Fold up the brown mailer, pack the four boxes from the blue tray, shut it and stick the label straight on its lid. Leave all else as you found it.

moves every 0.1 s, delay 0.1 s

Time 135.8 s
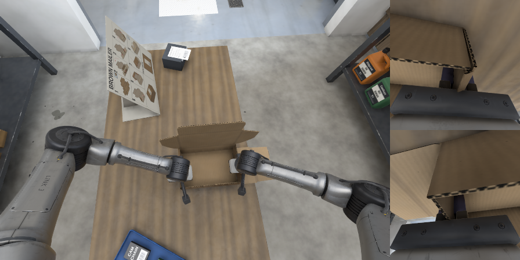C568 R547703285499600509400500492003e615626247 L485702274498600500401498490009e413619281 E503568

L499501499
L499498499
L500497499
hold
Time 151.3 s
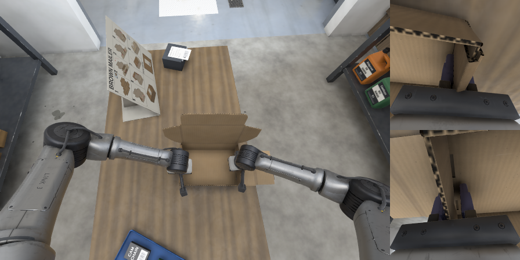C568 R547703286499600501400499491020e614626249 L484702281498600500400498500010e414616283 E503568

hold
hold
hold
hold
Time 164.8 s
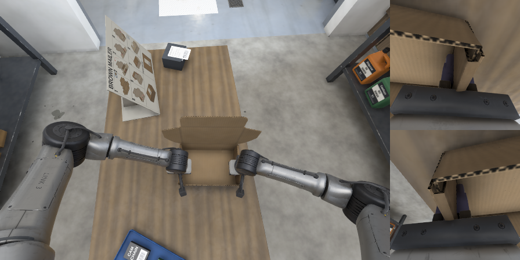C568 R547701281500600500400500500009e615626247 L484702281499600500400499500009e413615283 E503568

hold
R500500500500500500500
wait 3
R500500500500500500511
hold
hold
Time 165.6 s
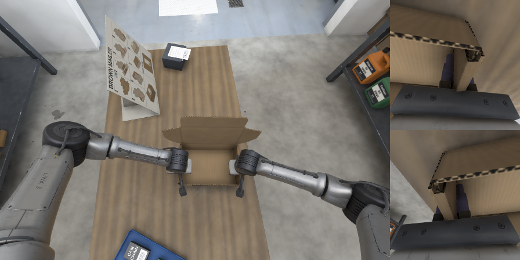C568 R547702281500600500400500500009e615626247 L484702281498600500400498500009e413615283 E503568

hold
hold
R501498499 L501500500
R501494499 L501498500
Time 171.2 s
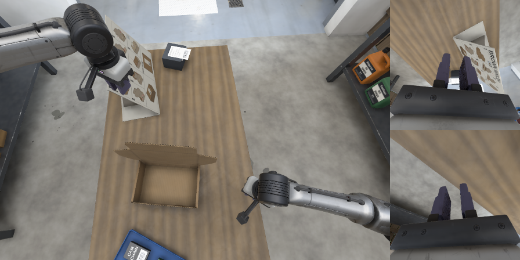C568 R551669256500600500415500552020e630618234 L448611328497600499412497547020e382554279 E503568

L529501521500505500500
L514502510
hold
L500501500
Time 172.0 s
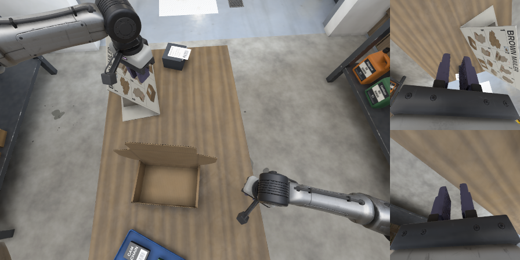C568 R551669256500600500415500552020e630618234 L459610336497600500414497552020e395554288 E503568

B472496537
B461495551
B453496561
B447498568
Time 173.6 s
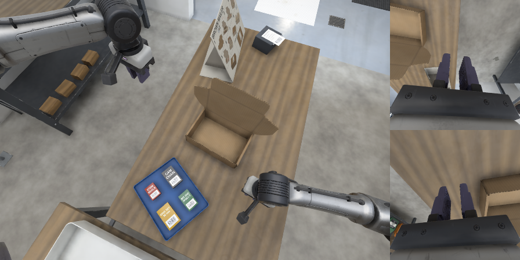C568 R551669256500600500415500552020e630618234 L459611336497600500414497552020e395554288 E503568

hold
hold
R489502497500495500540
R475505494500489500540
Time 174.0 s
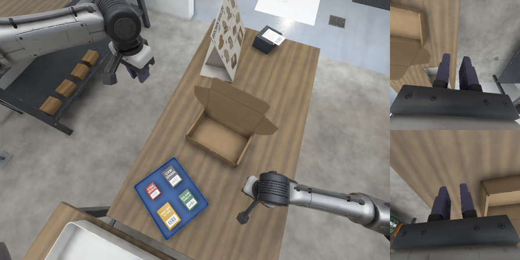C568 R551669256500600500414500551020e630618234 L459611336497600500414497552020e395554288 E503568

R458509491500481500540
R446511488500474500540
R440512486500471500540e445531532
R438512485500471500540e441526531
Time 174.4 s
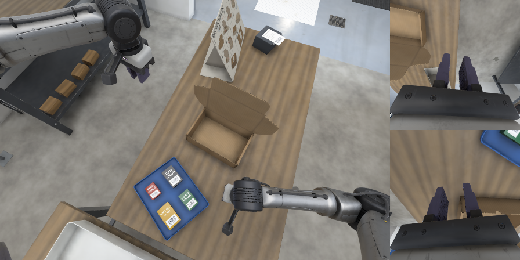C568 R532673252500600500403500522034e616628242 L459611336497600500414497552020e395554288 E503568

R439512485500472500538e438522527
R438513485500471500500e436518524
R438513485500471500500e435514521
R438512485500471501500e435509517
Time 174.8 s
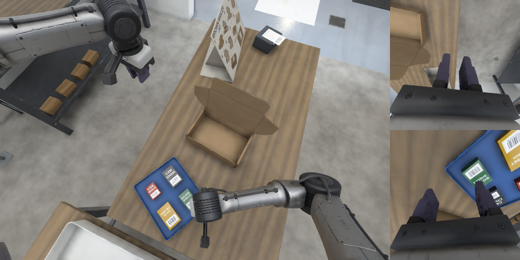C568 R505679245501600500402501479070e589638254 L459611336497600500414497552020e395554288 E503568

R440512486500471501500e436504513
R443514487500473500500e439501509
R455517489500479500500
R469521492500486500500
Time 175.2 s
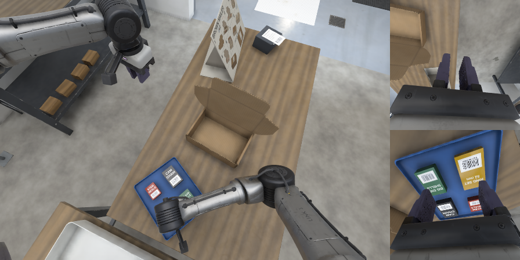C568 R480685239501600500419501442077e562641260 L459611336497600500414497552020e395554288 E503568

R486520496499493501500
R496516499
R501508501
hold
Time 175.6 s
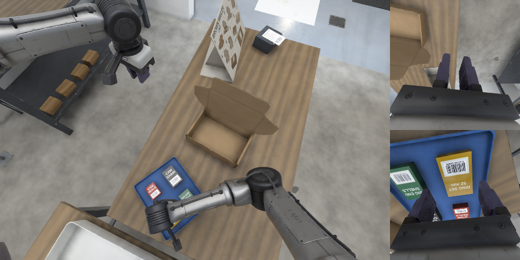C568 R474693237500600500425500434077e553642259 L459611336497600500414497552020e395554288 E503568

R500500500
hold
R500501499
R500506496
R499513492
R499518492
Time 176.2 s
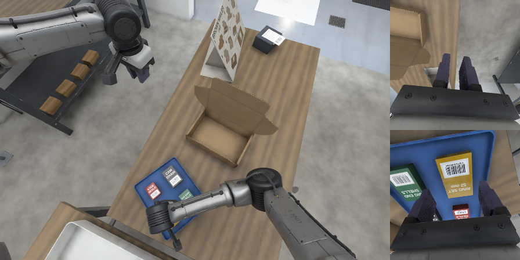C568 R474694237500600500425500434077e553643258 L459611336497600500414497552020e395554288 E503568

R499520495
R500518499
R500514500
R500508499
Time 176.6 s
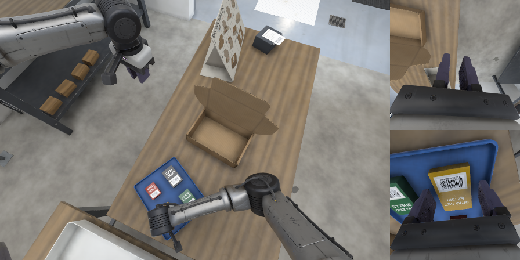C568 R474702235500600500425500434077e553645254 L459611336497600500414497552020e395554288 E503568

hold
hold
R500500501501500500471
hold
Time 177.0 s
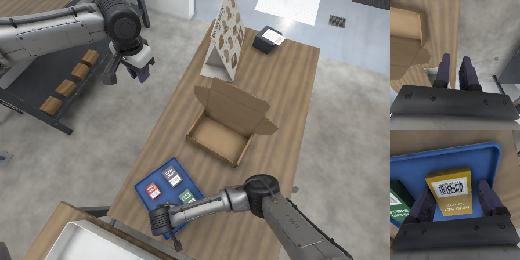C568 R474704234500600499425500434077e553646254 L459611336497600500414497552020e395554288 E503568

hold
hold
hold
hold
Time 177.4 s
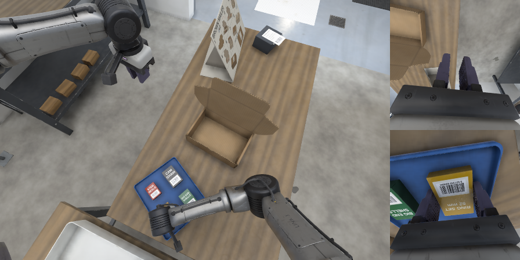C568 R474704235500600500425500434058e553646254 L459611336497600500414497552020e395554288 E503568

hold
hold
R500489500e499496506
R501477500e500493510
R503464504500502500500e503492512
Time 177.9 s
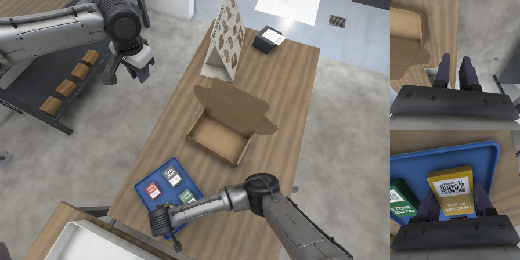C568 R474701235500600501424500434057e553645255 L459611336497600500414497552020e395554288 E503568

R508458510499505499500e509491513
R519465523499511500500e522490513
R530477537500517500500e535490512
R539485546500521499500e544489509
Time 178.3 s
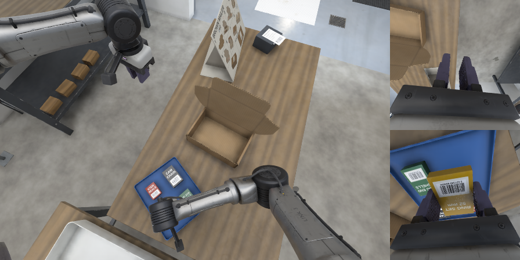C568 R480686241499600500417499444057e557641260 L458611336497600500414497552020e395554288 E503568

R541488550500523499500e546488506
R541490550500524500500e545487503
R541490550500524500500
R542489550501524500500
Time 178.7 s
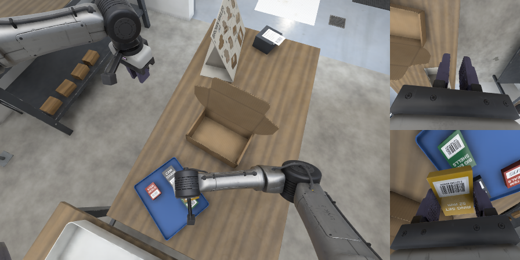C568 R497681263500600500403500475057e576636263 L459611336497600500414497552020e395554288 E503568

R541490550501523500500
R541490550500523500500
R541490550500524500500e527483501
R541489550500524499500
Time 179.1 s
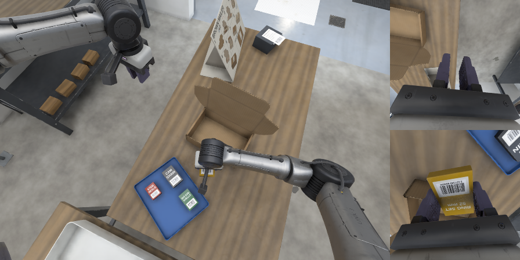C568 R514676284500600500401500510057e592630262 L459611336497600500414497552020e395554288 E503568

R541490550500523499500
R538494547500522500500
R534501542501520500500
R524519529501513500500
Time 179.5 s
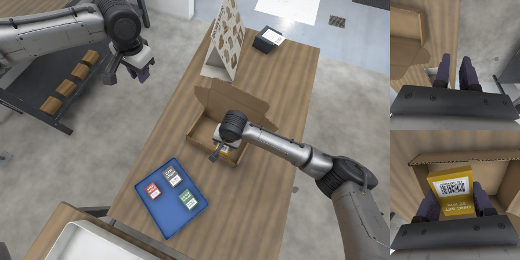C568 R531673305500600499410500543057e600624263 L459611336497600500414497552020e395554288 E503568

R513537515500507500500
R504550504e490514494
R500553500e487515494
R499547499e487515494
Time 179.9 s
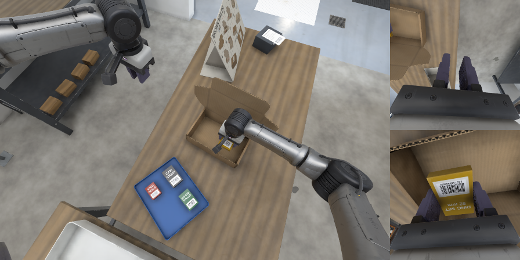C568 R537689312500600499415500552057e599627261 L459611336497600500414497552020e395554288 E503568

R498537499e488513495
R498525499e491508497
R499515499501500500517
R500507499
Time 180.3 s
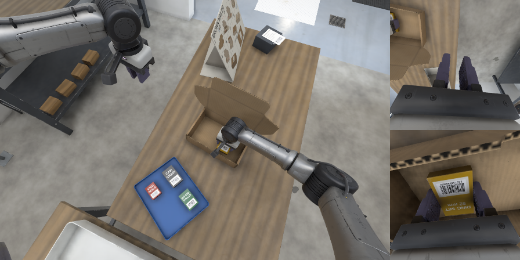C568 R537703312500600500414500552057e594632259 L459611336497600500414497552020e395554288 E503568

hold
hold
hold
hold
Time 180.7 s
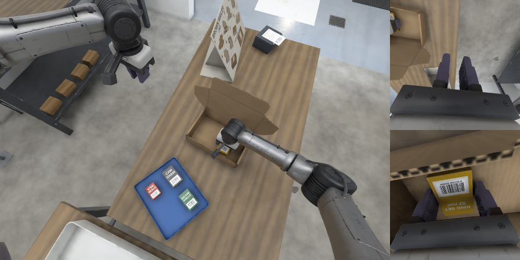C568 R536704311500600500415500552070e594633259 L459611336497600500414497552020e395554288 E503568

hold
hold
R500489500
R500477500
R500461501
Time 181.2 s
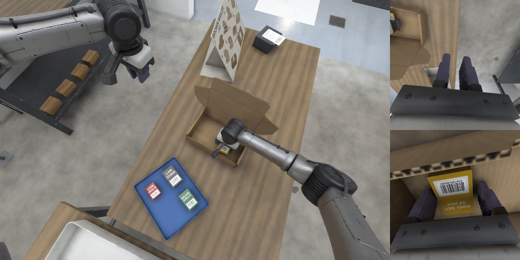C568 R536702311500600500415500552074e594632259 L459611336497600500414497552020e395554288 E503568

R500450500500500500505
R498445499500498500500e514481510
R494451496499496500500e509482511
R480467489499489500500
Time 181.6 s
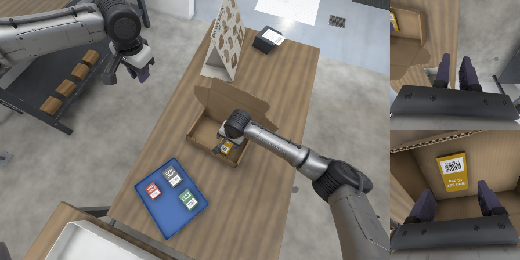C568 R536683311500600501414499551076e600626261 L459611336497600500414497552020e395554288 E503568

R465485479499480500500
R453500471500473499500
R447508468500469500500
R445511467500468500500
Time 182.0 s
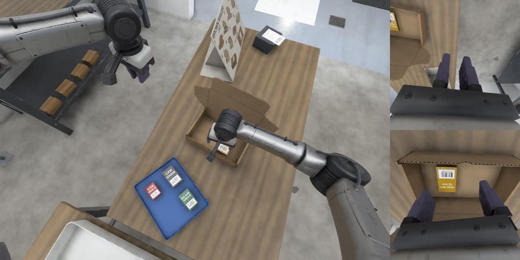C568 R523675303500600500404500527079e595625266 L459611336497600500414497552020e395554288 E503568

R445511467500468500500e462507512
R445511467500468500500e459505511
R446511467500468500500e456505509
R446512466499468500500
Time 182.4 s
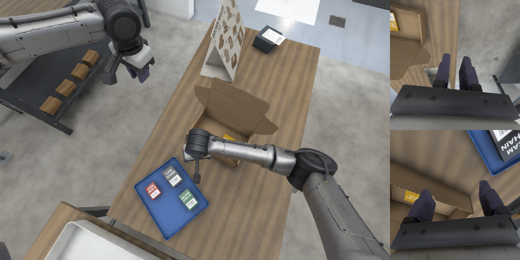C568 R500679289500600500402500479079e579628270 L459611336497600500414497552020e395554288 E503568

R448513468499470500500
R459516475500476501500
R473520483500484501500
R488520492500492500500
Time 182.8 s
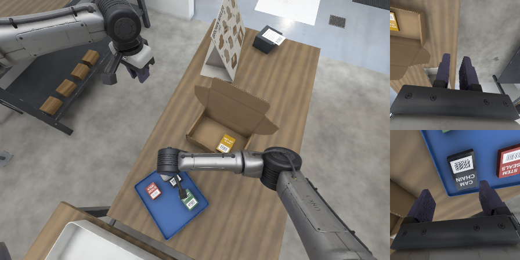C568 R478685276500600500420500440079e560631271 L458611336497600500414497552020e395554288 E503568

R496516498
R500508500
hold
R500500500
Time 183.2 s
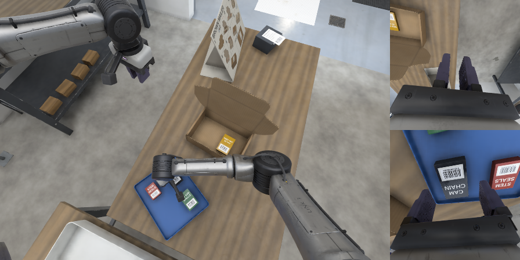C568 R475692274500600500425500434079e555633269 L459611336497600500414497552020e395554288 E503568

hold
R500501500
R500508501
R500516501
R500520500
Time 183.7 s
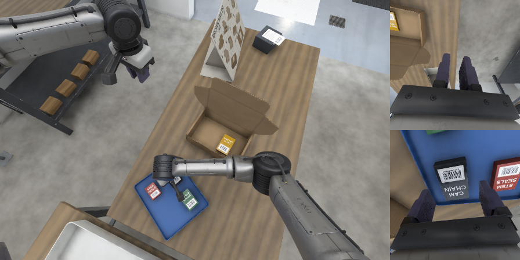C568 R475694274500600500425500434079e555633269 L459611336497600500414497552020e395554288 E503568

R500521500
R501519500
R501515500e498502498
R500508500
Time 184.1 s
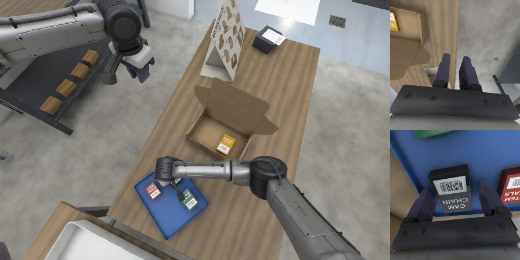C568 R475703274500600500425500434079e554636266 L459611336497600500414497552020e395554288 E503568

hold
hold
R500500500500500500466
hold
hold
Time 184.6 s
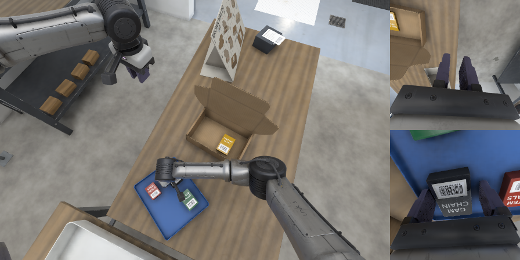C568 R475704274500600500425500434079e553636266 L459610336497600500414497552020e395554288 E503568

hold
hold
hold
hold
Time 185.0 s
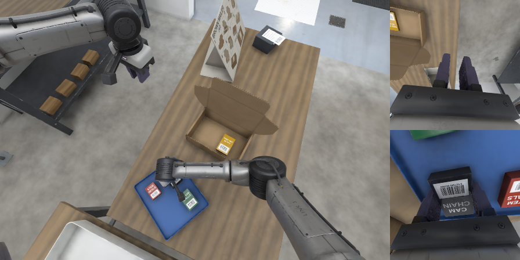C568 R475704274500600500425500434055e553636266 L459610336497600500414497552020e395554288 E503568

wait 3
R500488500
R501475501500501500500
R504462506500504500500
R511456512500509500500
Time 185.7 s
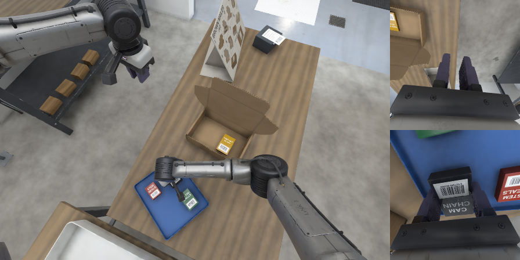C568 R475699274500600500424500435054e555635267 L459611336497600500414497552020e395554288 E503568

R523461526500519500500
R535472539499529500500e531488508
R542479548500535500500e534489505
R544482551500538500500e532491502
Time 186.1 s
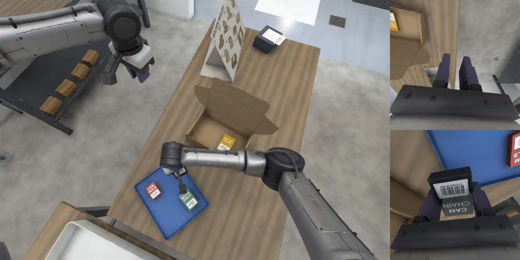C568 R484683284500600500410500457054e565630271 L459611336497600500414497552020e395554288 E503568

R545483551500538500500e529492501
R545483551500538500500e525491502
R544485550500537500500e521490502
R541490547500535499500
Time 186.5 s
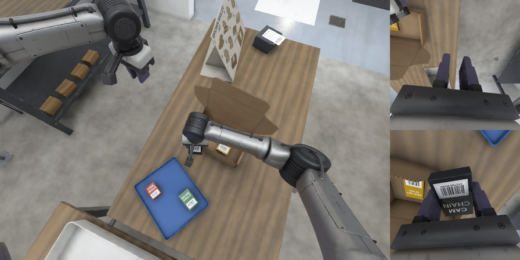C568 R503676306500600500401500513054e578626272 L459611336497600500414497552020e395554288 E503568

R530508534501526499500
R518529521501516500500
R508548508500507500500
R502555502
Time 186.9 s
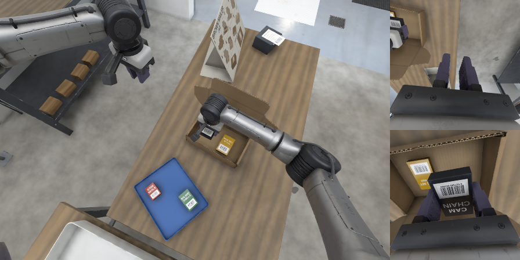C568 R517679322500600500414500551054e581626272 L459611336497600500414497552020e395554288 E503568

R498551499
R498541499501499500500
R499527499e490506497
R499517499501499500516e495502500
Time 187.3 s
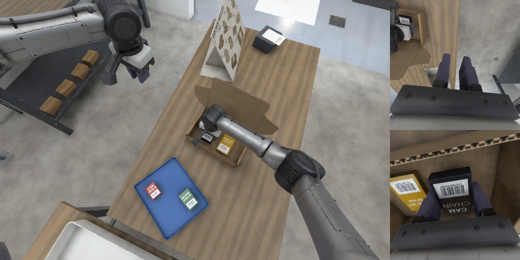C568 R518700323500600499415500552054e574632268 L459611336497600500414497552020e395554288 E503568

R499507500e497501500
Re499501500
hold
hold
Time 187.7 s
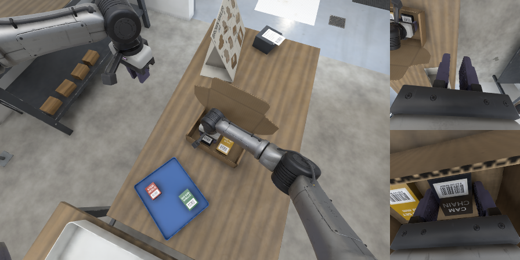C568 R517704322500600500414500552068e573632268 L459611336497600500414497552020e395554288 E503568

hold
hold
hold
R500489500
R500476500
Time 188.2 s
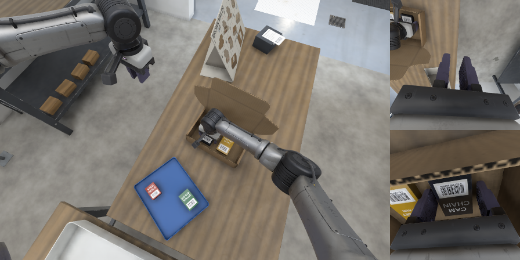C568 R517704322500600500414500552070e573632268 L459611336497600500414497552020e395554288 E503568

R500460501
R500449500499500500504
R499445497499499500500
R497451491500496500500e515484508
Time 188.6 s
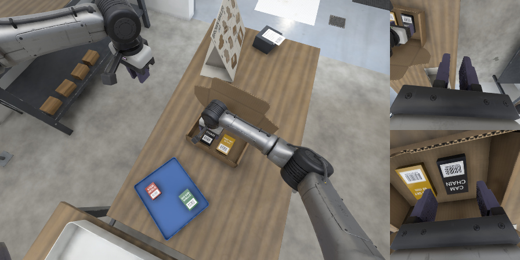C568 R517685322500600500414500552070e578629270 L459611336497600500414497552020e395554288 E503568

R491468475500487500500
R486487459499479500500
R481502445499473500500
R480509439500470500500
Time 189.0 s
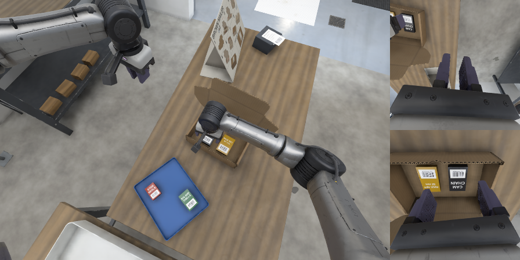C568 R513674309500600500405500531074e584625270 L459611336497600500414497552020e395554288 E503568

R479511437500468500500e501510492
R479511437499468500500e496508495
R478511437499468500500
R478511437499468500500
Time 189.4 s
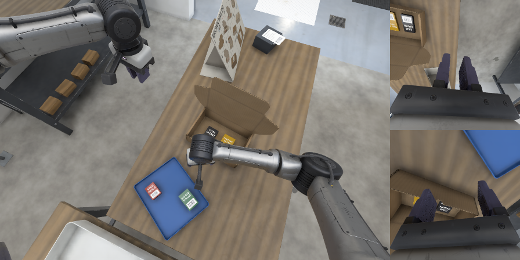C568 R504678283500600500401500485074e585629267 L459611336497600500414497552020e395554288 E503568

R479511437500469500500
R480512440500470500500e480510496
R484517453499476500500e481509496
R489520468499483500500e485509495
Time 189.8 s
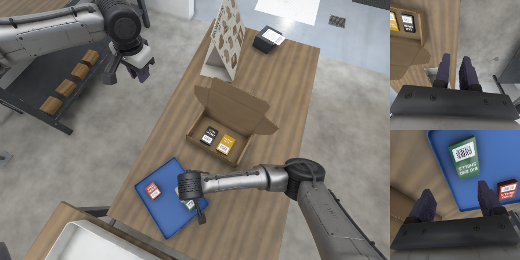C568 R496684256500600500418500443074e578634264 L459611336497600500414497552020e395554288 E503568

R495520484500492500500
R498516495
R500509500
R500503501500500500500
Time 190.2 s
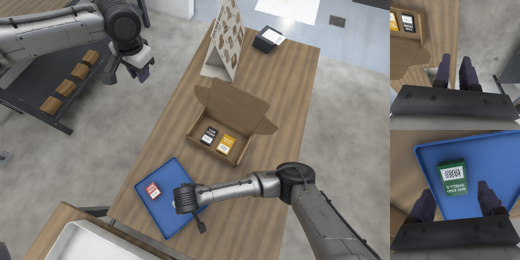C568 R494691250500600500425500434074e574638262 L459611336497600500414497552020e395554288 E503568

hold
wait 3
R500499501
hold
hold
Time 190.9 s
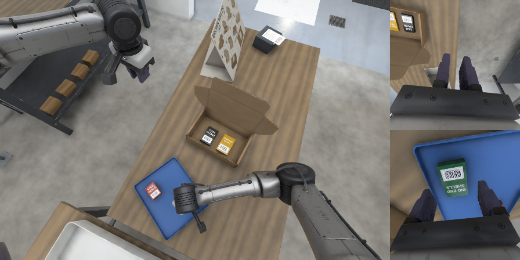C568 R494691250500600500425500434074e574638262 L459611336497600500414497552020e395554288 E503568

hold
R500508500
R500517500
R500522499
